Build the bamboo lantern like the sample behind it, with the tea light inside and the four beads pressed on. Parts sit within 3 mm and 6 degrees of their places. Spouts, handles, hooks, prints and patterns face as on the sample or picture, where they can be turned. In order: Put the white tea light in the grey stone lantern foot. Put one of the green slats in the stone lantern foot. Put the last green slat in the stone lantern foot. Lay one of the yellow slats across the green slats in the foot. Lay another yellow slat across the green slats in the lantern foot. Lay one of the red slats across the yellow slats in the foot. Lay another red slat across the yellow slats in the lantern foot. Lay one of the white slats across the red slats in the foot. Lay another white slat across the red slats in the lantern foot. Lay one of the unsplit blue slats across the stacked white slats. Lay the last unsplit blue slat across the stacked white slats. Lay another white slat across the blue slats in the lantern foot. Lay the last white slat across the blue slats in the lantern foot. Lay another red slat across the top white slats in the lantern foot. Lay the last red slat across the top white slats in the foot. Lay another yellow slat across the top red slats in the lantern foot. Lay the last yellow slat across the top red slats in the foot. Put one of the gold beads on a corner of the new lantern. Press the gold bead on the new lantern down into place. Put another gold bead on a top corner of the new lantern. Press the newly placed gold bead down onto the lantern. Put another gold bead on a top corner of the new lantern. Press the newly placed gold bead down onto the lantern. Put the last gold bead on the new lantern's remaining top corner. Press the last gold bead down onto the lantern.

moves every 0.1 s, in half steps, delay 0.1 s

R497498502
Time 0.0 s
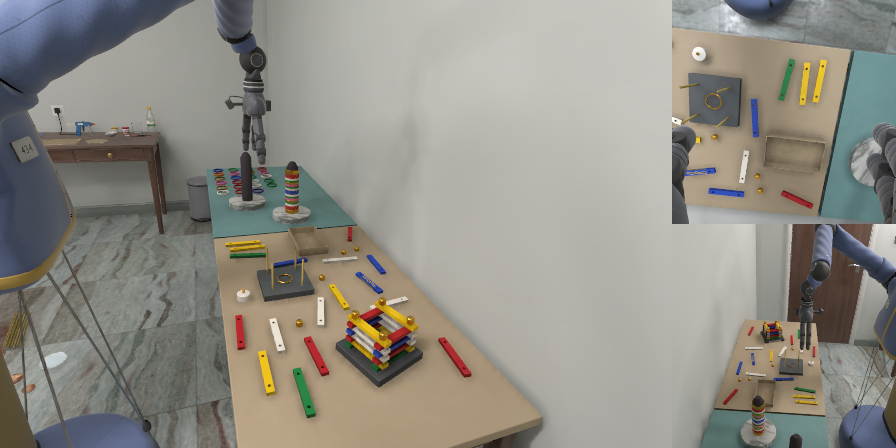C523 R440564544500600500463500593152t500408677i515590678m485590678e452450438

hold
hold
R497498499
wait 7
R497498499 B500501500
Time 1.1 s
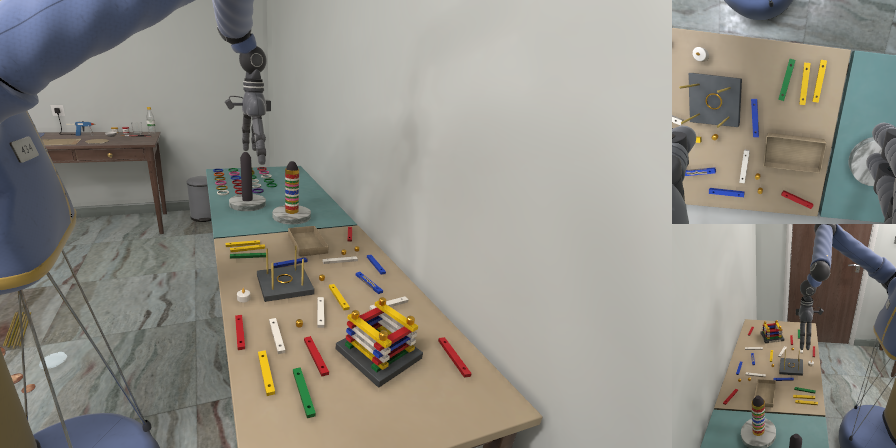C523 R440564544500600500463500593152t500408677i515590678m485590678e452450437

R497498495 B501502500
R497498492 B501504500
R499498491 B502505500
R498498489 B502506500
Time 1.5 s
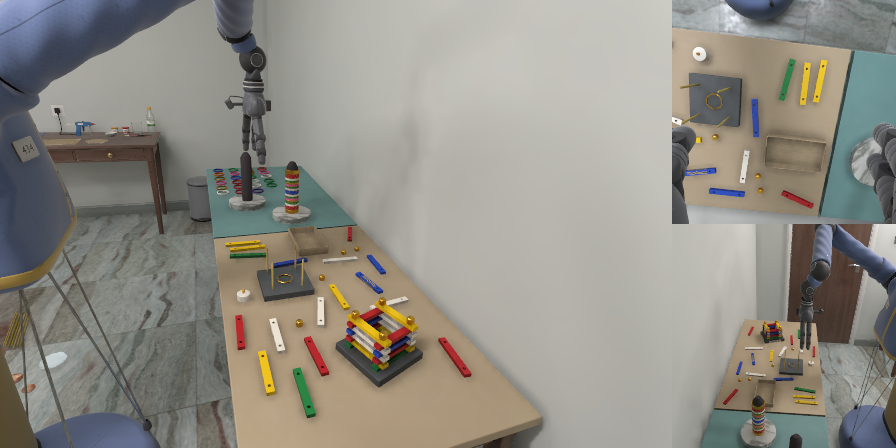C523 R440564544500600500463500593152t500408677i515590678m485590678e452450437

R498498487 B502507501
R499498484 B503508501
R498498482 B503509500
R499498479 B503510500
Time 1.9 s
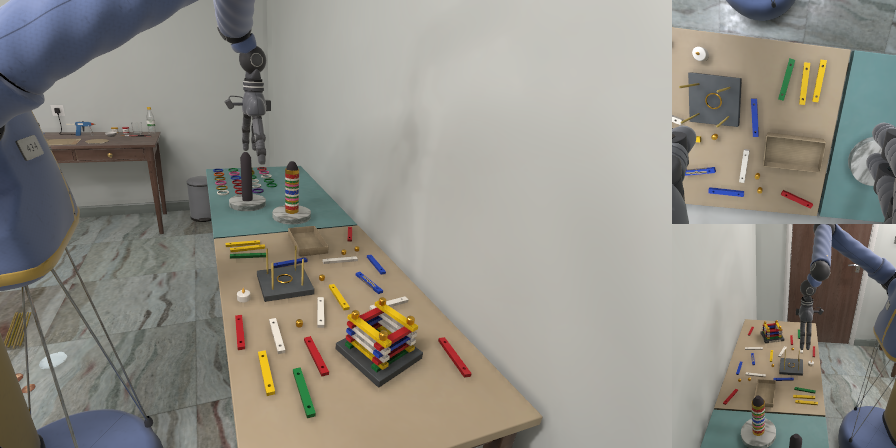C523 R440564544500600500463500593152t500408677i515590678m485590678e453450438

R499498477 B504510501
R499498477 B504511501
R501500473 B504512501
R500498471 B505513500
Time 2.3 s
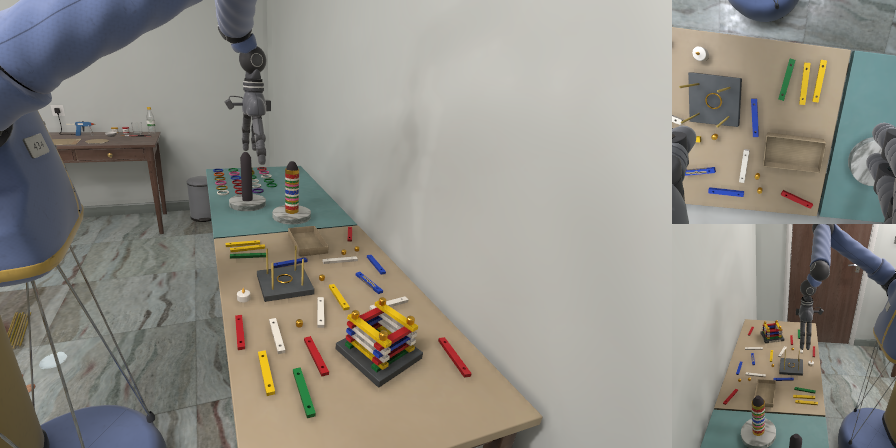C523 R440564544500600500463500593152t500408677i515590678m485590678e455450438

R500496471e507496474 B505514500
R500498471e505494475 B505515501
R499498469 B505515501
R498498468 B505515501
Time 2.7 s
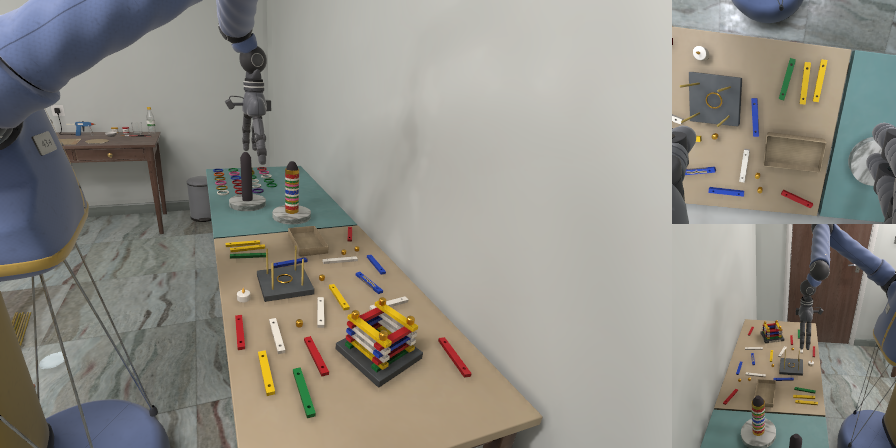C523 R441564544500600500462500593152t500408677i515590678m485590678e456449438

R501498466500502500500 B505516501
R501498466 B506516501
R500498467 B506516501
R500498467 B506516501
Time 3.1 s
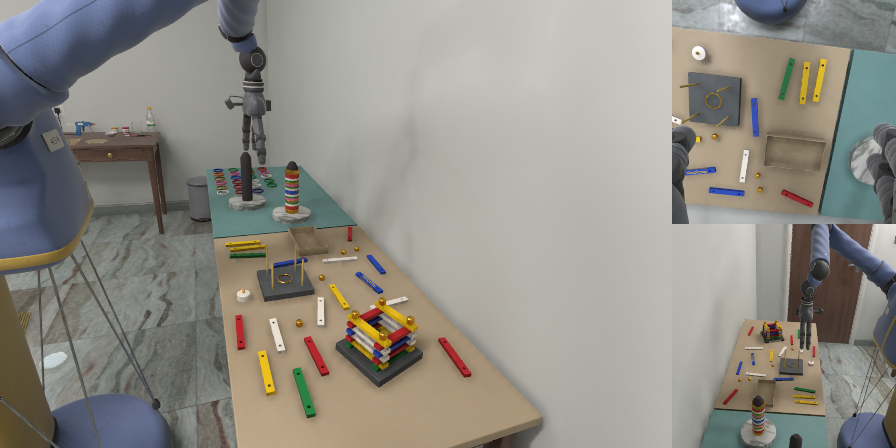C523 R441564544500600500463500593152t500408677i515590678m485590678e458449439

R500498467 B505516500
R499498465e504498469 B505516500
R500498464 B506516501
R500498467 B506516501
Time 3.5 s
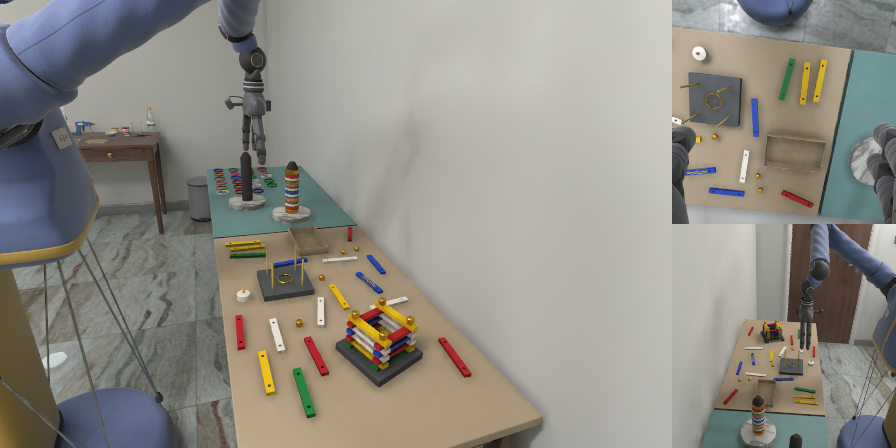C523 R440564543500600500463500593152t500408677i515590678m485590678e458448439

R502498470 B505516501
R501498468 B505515501
R499496469 B505514501
R499496469 B505514500
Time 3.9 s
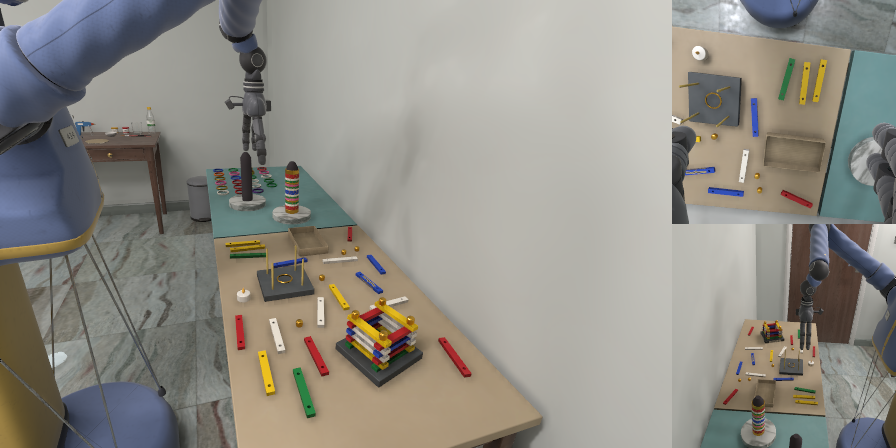C523 R441564544500600500463500593152t500408677i515590678m485590678e459449439

R500498471 B505514500
R500498474e502498475 B505513501
R499498477 B504512501
R499498477 B503511501
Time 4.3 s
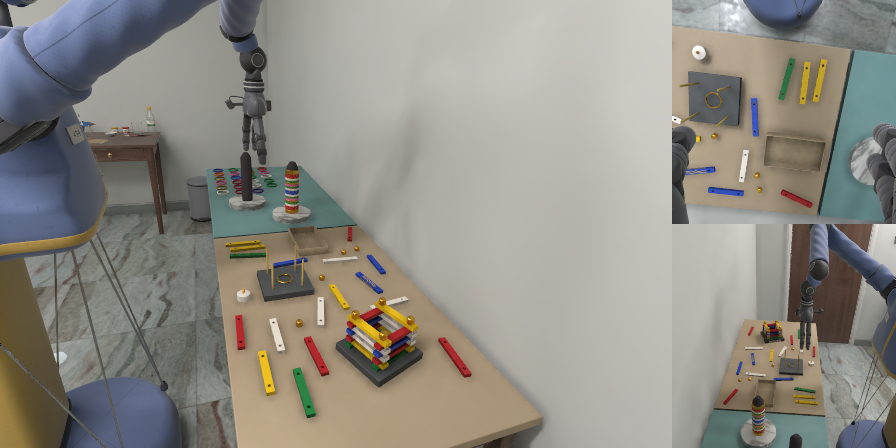C523 R441564544500600500462500593152t500408677i515590678m485590678e460448440

R499498477 B503510500
R500498481500502500500 B504509500
R499498484 B503509500
R498500487 B502508501
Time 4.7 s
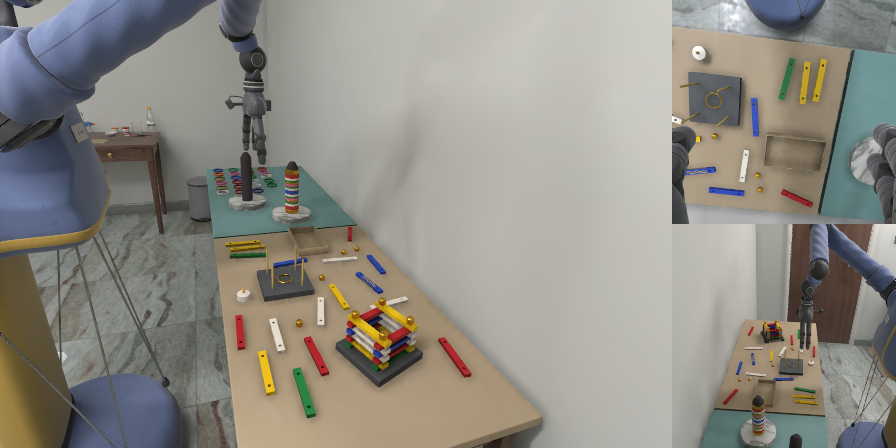C523 R441564544500600501463499593152t500408677i515590678m485590678e460448440

R497498488 B502506501
R498496489 B502505500
R499496491 B502504500
R497498495 B501503500
